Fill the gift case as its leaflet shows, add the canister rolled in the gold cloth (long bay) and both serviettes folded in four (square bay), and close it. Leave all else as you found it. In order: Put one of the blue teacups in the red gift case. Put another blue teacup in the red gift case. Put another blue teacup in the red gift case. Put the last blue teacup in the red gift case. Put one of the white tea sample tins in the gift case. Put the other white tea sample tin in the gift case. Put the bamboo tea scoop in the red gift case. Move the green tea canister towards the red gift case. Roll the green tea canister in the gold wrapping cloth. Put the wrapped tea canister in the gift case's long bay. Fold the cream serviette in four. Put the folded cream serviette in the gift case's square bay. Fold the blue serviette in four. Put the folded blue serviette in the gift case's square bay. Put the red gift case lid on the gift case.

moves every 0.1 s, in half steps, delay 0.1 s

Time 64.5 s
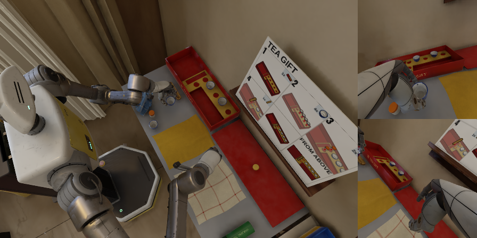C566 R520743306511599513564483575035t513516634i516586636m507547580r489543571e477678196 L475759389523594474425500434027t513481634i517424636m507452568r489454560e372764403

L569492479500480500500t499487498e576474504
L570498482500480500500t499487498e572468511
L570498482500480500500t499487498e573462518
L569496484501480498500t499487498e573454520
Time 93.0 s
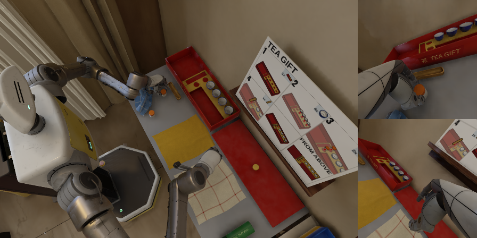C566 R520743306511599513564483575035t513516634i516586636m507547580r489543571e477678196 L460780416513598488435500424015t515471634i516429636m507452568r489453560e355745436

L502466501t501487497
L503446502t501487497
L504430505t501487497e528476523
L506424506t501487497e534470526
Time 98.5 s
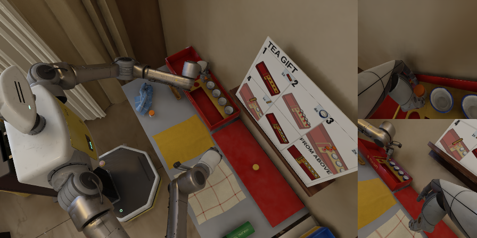C566 R520743306511599513564483575035t513516634i516586636m507547580r489543571e477678196 L522773434517598494467500406023t514477634i516422636m507453577r489457569e415729421

hold
Lm500500501r500500501
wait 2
L496490500
L496478500
L496466500
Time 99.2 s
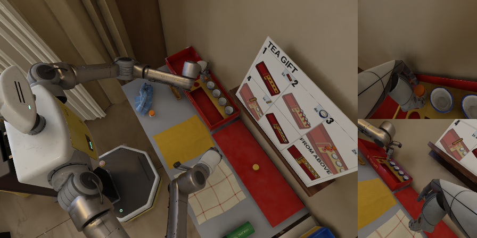C566 R520743306511599513564483575035t513516634i516586636m507547580r489543571e477678196 L522772434517598495467500405023t514477634i516422636m507453580r489457571e415729421

L492458498
L482460492e497490514
L473466487
L475476488
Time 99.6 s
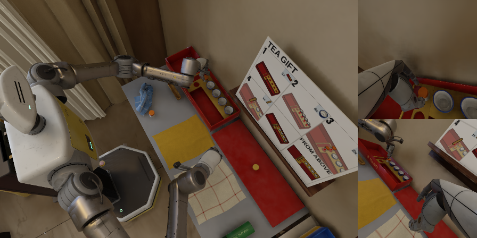C566 R520743306511599513564483575035t513516634i516586636m507547580r489543571e477678196 L520765433517598495467500406023t514477634i516422636m507453580r489457571e415727423

L481484489
L490490494
hold
hold
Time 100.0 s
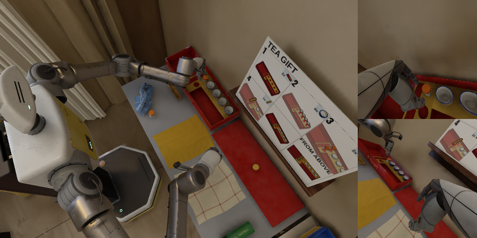C566 R520743306511599513564483575035t513516634i516586636m507547580r489543571e477678196 L516761430517598495467500405023t514477634i516422636m507453580r489457571e413728425

hold
L483498490500504500500t500501500i500499500
L463498479500508500500t500503500i500497500
L445496467500512500500
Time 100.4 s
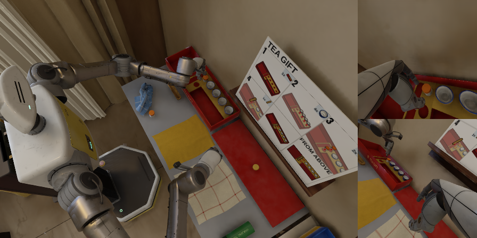C566 R520743306511599513564483575035t513516634i516586636m507547580r489543571e477678196 L514761429517598494465500406024t514477634i516421636m507453580r489457571e410730426

L432496457499516502500e452524521
L425498454501520503500e449522522
L425500454501520503500e449522517
L426498452498520503500e451520514
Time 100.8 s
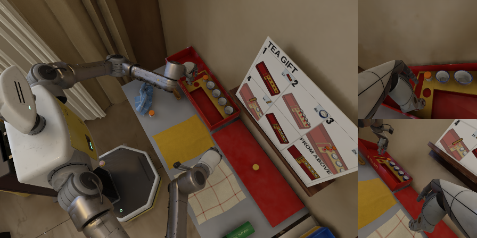C566 R520743306511599513564483575035t513516634i516586636m507547580r489543571e477678196 L502760421516599493456501410027t514479634i516419636m507453580r489457571e401734429

L426498452498520503500e452518512
L426500452498520503500e452518512
L426504452499520502500e451516509
L426506452501522503500e451516509
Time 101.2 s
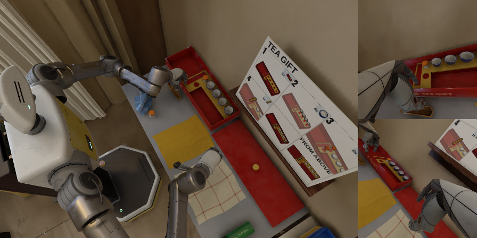C566 R520743306511599513564483575035t513516634i516586636m507547580r489543571e477678196 L487760411514599491443501418027t514479634i516419636m507453580r489457571e390739433

L426508452501522503500e452514508
L425510449499522502500e450514507
L427508450499524502500
L427508450499524502500
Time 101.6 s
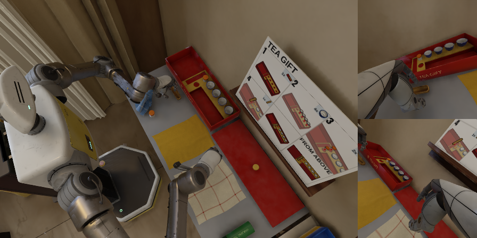C566 R520743306511599513564483575035t513516634i516586636m507547580r489543571e477678196 L469762399512599490430501429027t514479634i516419636m507453580r489457571e376743435

L427510450499522502500
L427510450501522503500e457506503
L429512451501522503500e456504505
L433522456499522502500e453506501
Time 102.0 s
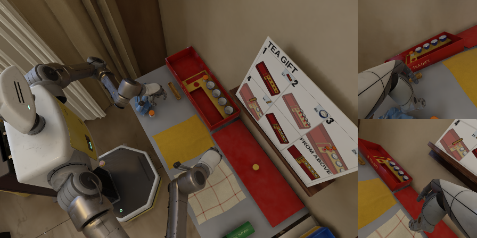C566 R520743306511599513564483575035t513516634i516586636m507547580r489543571e477678196 L456764390510599489420501440027t514479634i516419636m507453580r489457571e368745435

L442532461498518503500e451510498
L464538478499510502500e462508495
L486538492
L496526500
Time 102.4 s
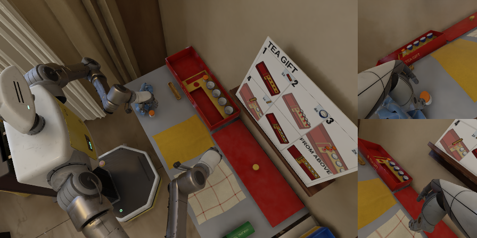C566 R520743306511598513564483575035t513516634i516586636m507547580r489543571e477678196 L445770382507599488413500450027t514479634i516419636m507453580r489457571e358746434

hold
hold
hold
L497504501
L498510499
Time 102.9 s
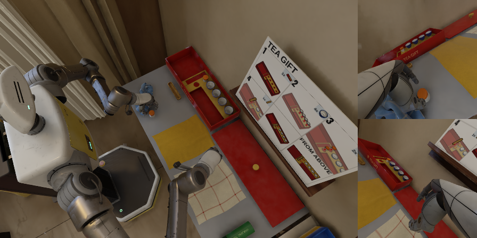C566 R520743306511599513564483575035t513516634i516586636m507547580r489543571e477678196 L444773382507599488413500450027t514479634i516419636m507453580r489457571e356747434

L500516500500502500500
L499518502
L497520501
L497520501
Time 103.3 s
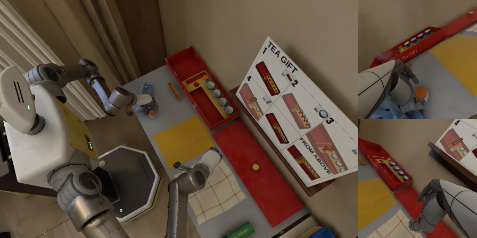C566 R520743306511599513564483575035t513516634i516586636m507547580r489543571e477678196 L444777382507599488413500451027t514479634i516419636m507453580r489457571e355748433

L497516501
L497512501
hold
hold
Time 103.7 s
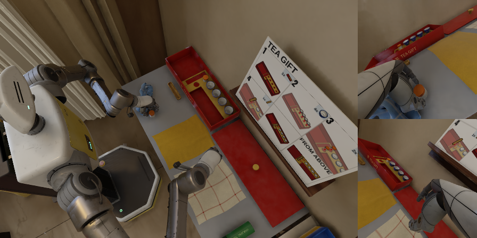C566 R520743306511599513564483575035t513516634i516586636m507547580r489543571e477678196 L444781382507599488413500451027t514479634i516419636m507453580r489457571e353748432

hold
Lt501496500i500505499
Lt501494500i500507499
Li500506500
Lt501496500i500504500
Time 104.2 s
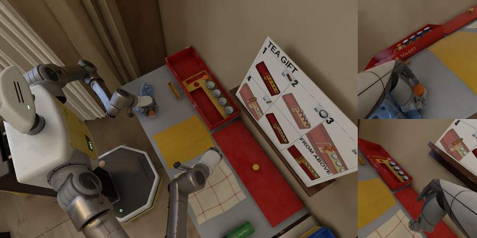C566 R520743306511599513564483575035t513516634i516586636m507547580r489543571e477678196 L444781382507599488413500451022t514476634i516423635m507453580r489457571e353748432

Lt501496500i500504500
Li500505500
Lt500499500i500502500
Lt500496499i500504499
Lt500491498i501508498m500500497r500500497
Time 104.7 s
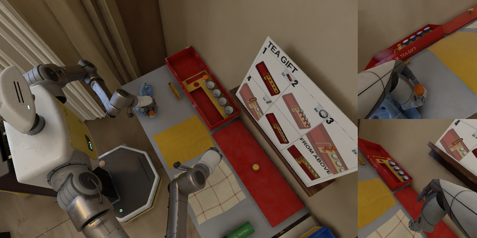C566 R520743306511599513564483575035t513516634i516586636m507547580r489543571e477678196 L444780382507599488413500451016t515472634i516427636m507453580r489457571e353748432

Lt501487497i502512497
Lt501488497m500500496r500500497
Lt501487497i502513497m500500497r500500497
Lt501487497m500500497r500500497
Lt501488497m500500497r500500497
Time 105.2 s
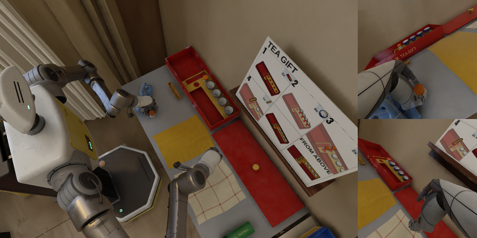C566 R520743306511599513564483575035t513516634i516586636m507547580r489543571e477678196 L444780382507599488413500451014t515471634i517428635m507453575r489456567e353748432

Lt501487497m500500497r500499497
Lt501487497m500500497r500499497
Lt501487497m500500497r500499497
Lt501487497m500500497
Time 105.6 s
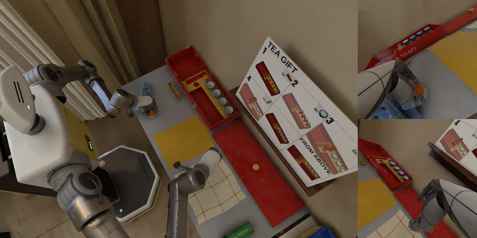C566 R520743306511599513564483575035t513516634i516586636m507547580r489543571e477678196 L444780382507599488413500451014t515471634i517429636m507453572r489456563e353748432

Lt501487497m500499497r500499498
Lt501487497
Lt501487497r500498499
hold
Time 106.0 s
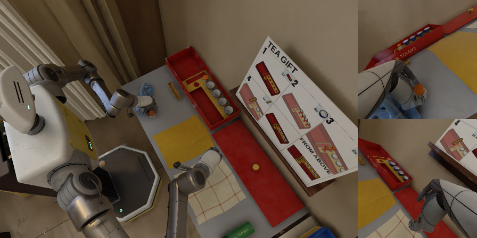C566 R520743306511599513564483575035t513516634i516586636m507547580r489543571e477678196 L444780382507599488413500451015t515471634i517429636m507452568r489454560e353748432

hold
L501482503
L504464505e522488514
L506444506
L508428507
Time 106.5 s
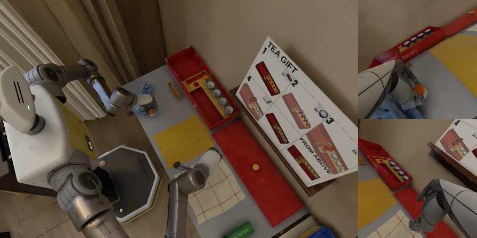C566 R520743306511599513564483575035t513516634i516586636m507547580r489543571e477678196 L445775382507599488413500451015t515471634i517428636m507452568r489453560e355747434

L511422509
L518426512e542512482
L536450525500492500500e539526467
L550478537499482502500
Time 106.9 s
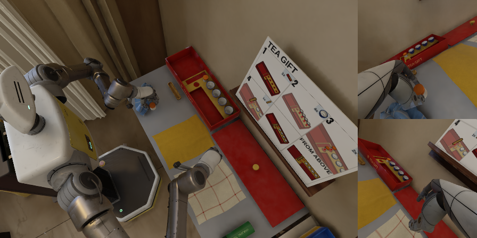C566 R520743306511599513564483575035t513516634i516586636m507547580r489543571e477678196 L449760385507599487413500451015t515471634i517428636m507452568r489453560e363746434

L561492546500476500500
L562498549501476498500
L560498548501478498500
L563498547501478498500e547486499
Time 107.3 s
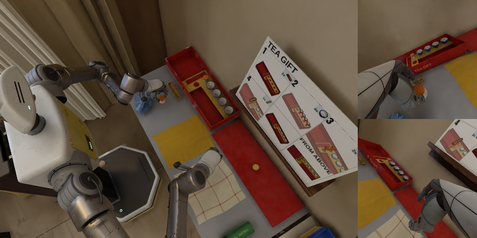C566 R520743306511599513564483575035t513516634i516586636m507547580r489543571e477678196 L463759394508599488422499437015t515471634i517428636m507452568r489453560e372748431

L563500547501478498500
L562498549501478498500
L561498546503478499500
L563500547501478498500
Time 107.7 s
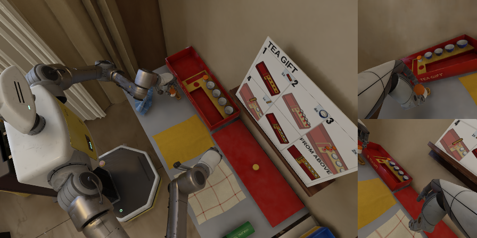C566 R520743306511599513564483575035t513516634i516586636m507547580r489543571e477678196 L477758404510599490433499425015t515471634i517428636m507452568r489453560e382745430

L563500547501478498500e550482493
L561500546501478498500e551478494
L561502546501480498500e551478492
L563504547501484498500e547478490
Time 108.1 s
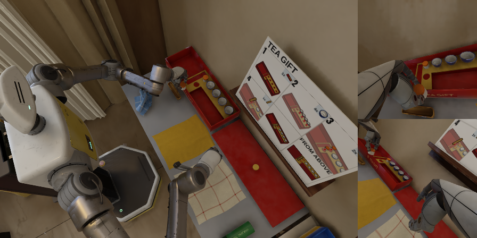C566 R520743306511599513564483575035t513516634i516586636m507547580r489543571e477678196 L493759415511599491447498415015t515471634i517428636m507452568r489453560e396740427

L564506545501486498500e547476490
L561512543502488497500e545476489
L549528535504490497500
L534544526
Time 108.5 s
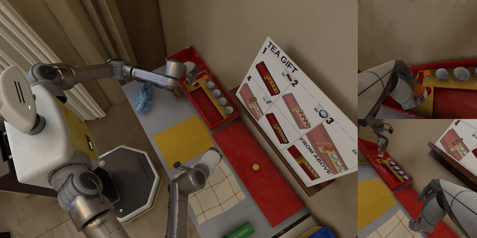C566 R520743306511599513564483575035t513516634i516586636m507547580r489543571e477678196 L506762424511599493455499411015t515471634i517428636m507452568r489453560e405736425

L517548514501498498500
L503542506
L497524501
L496508500
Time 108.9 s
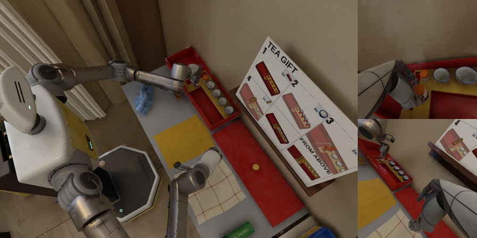C566 R520743306511599513564483575035t513516634i516586636m507547580r489543571e477678196 L508771426511599493456499410015t515471634i517428636m507452568r489453560e405737423

hold
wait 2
L497500501
L497502501
L497502501
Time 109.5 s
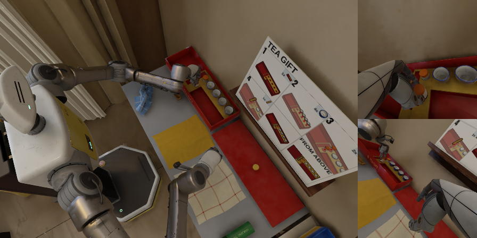C566 R520743306511599513564483575035t513516634i516586636m507547580r489543571e477678196 L508771426512599493456499410015t515471634i517428636m507452568r489453560e404738423

L497502501
L497502501
L497502501
L497502501
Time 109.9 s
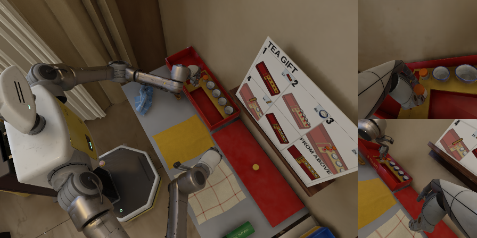C566 R520743306511599513564483575035t513516634i516586636m507547580r489543571e477678196 L508772426512599493456499410015t515471634i517428636m507452568r489453560e404738422

L496502500
L496502500
L497502501
hold
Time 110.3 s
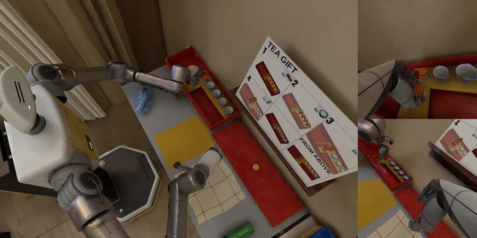C566 R520743306511599513564483575035t513516634i516586636m507547580r489543571e477678196 L508773426512599493456499410015t515471634i517428636m507452568r489453560e404738422

hold
L497498501
hold
Lt502491498i500510497
Lt501497499i500503499
Lt500501500i501500500
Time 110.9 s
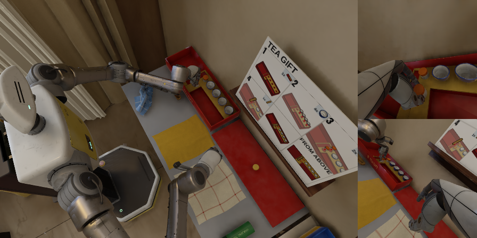C566 R520743306511599513564483575035t513516634i516586636m507547580r489543571e477678196 L508773426512599493456499410015t515471634i516428635m507452568r489453560e404738422

Li501499500
hold
Lt500501500i500499500
Lt500503500i500497500
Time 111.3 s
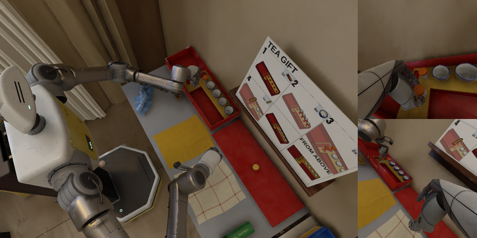C566 R520743306511599513564483575035t513516634i516586636m507547580r489543571e477678196 L508773426512599493456499410017t515473634i517427636m507452568r489453560e404738422

Lt499504500i500496500
Lm500501502r500501502
Lt500501500m500501506r500502506
Li499499500m500501506r500503507
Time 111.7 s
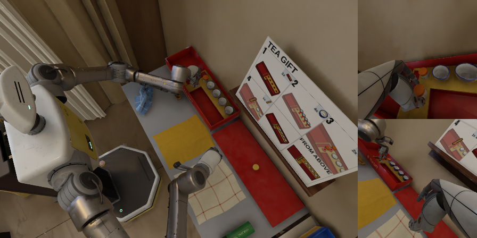C566 R520743306511599513564483575035t513516634i516586636m507547580r489543571e477678196 L508773426512599493456499410023t514476634i517423636m507452569r489454561e404738422

Li499500500m499500507r500502507
Lm499500506r500501505
Lm500500505
Lr500500502
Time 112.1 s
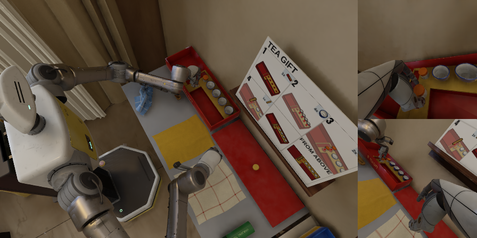C566 R520743306511599513564483575035t513516634i516586636m507547580r489543571e477678196 L508773426512599493456499410022t514476634i516422636m507453577r489456569e404738422

Lm500500502
hold
hold
L497484501
L497468501
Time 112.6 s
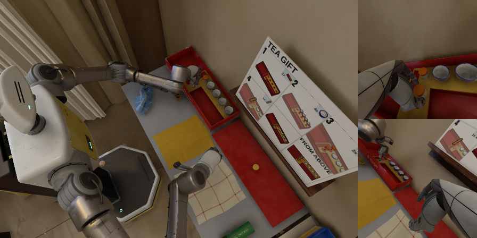C566 R520743306511599513564483575035t513516634i516586636m507547580r489543571e477678196 L508773426512599493456499410022t514476634i516422636m507453580r489456571e404738422

L493450501e509482512
L488442498e506480517
L468456496504512500500
L449478492508524502500
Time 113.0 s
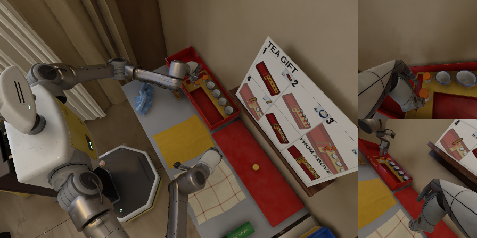C566 R520743306511599513564483575035t513516634i516586636m507547580r489543571e477678196 L507763425513599494455500411022t514476634i516422636m507453580r489456571e405736425

L437492490510528503500
L432498487510530506500
L430502486510530506500
L432502487510530503500e438500534
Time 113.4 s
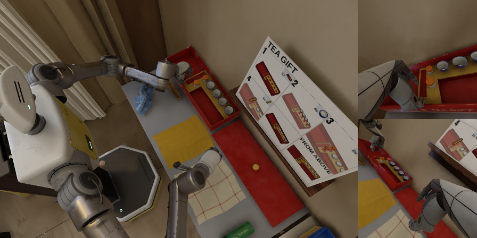C566 R520743306511598513564483575035t513516634i516586636m507547580r489543571e477678196 L493761423509600500437506422022t514476634i516422636m507453580r489456571e394737431

L432502487510530503500e437496536
L433504488509530505500e436494533
L440518492506532501500
L452532496504532497500
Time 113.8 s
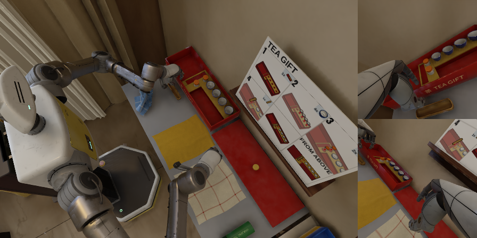C566 R520743306511598513564483575035t513516634i516586636m507547580r489543571e477678196 L480762421508600505422510439022t514476634i516422636m507453580r489456571e380737439

L469548499502522497500
L481556501501512498500
L491550500501506498500
L496536500
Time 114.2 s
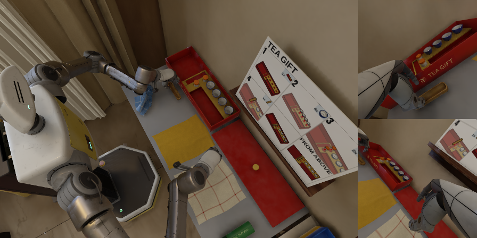C566 R520743306511599513564483575035t513516634i516586636m507547580r489543571e477678196 L474772420510599506414512451022t514476634i516422636m507453580r489456571e367739441

L496520500
hold
hold
hold
L500504500
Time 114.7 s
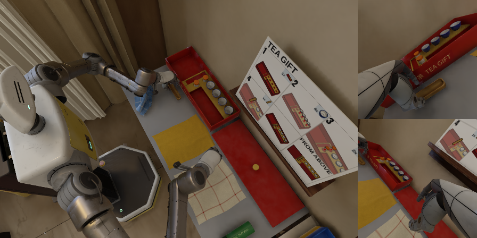C566 R520743306511599513564483575035t513516634i516586636m507547580r489543571e477678196 L474776420511599506414513451022t514476634i516422636m507453580r489456571e365741439

L500510500
L500514500
L499518502e502500501
L499520502e502500501
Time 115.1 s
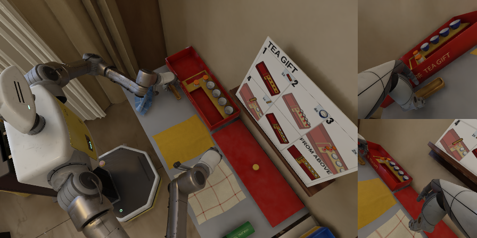C566 R520743306511599513564483575035t513516634i516586636m507547580r489543571e477678196 L474779420511599506414513451022t514476634i516422636m507453580r489456571e365742439

L499520502499500502500e500504496
L500516500
L497512501
L497506501
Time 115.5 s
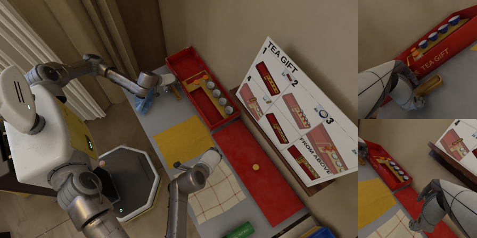C566 R520743306511599513564483575035t513516634i516586636m507547580r489543571e477678196 L475783421510599506414512451022t514476634i516422636m507453580r489456571e365742438

hold
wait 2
Lt501497500i500504500
Lt501495500i500506500
Li500506500
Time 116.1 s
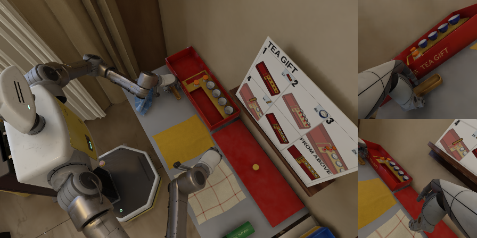C566 R520743306511599513564483575035t513516634i516586636m507547580r489543571e477678196 L475783421510599506414512451020t514475634i516424636m507453580r489456571e365742438

Lt501496500i500506500
Lt501497500i500506500
Lt501497500i500504499
Lt500497499i500505498
